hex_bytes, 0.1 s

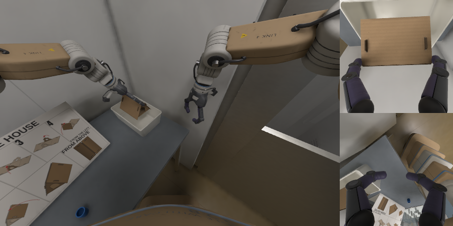R 95 391 343, -13 99 -5, 35 0 -94, 40, tips 0 -29 130, 0 28 130. L -208 402 488, 28 88 38, -80 0 60, 126, tips 0 86 139, 0 -85 140. Base. Camera 607, 0 73 68, 100 0 0

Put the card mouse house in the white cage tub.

800800800800800800AE7800800800800800800800800800800800800000800800800800800800800800800
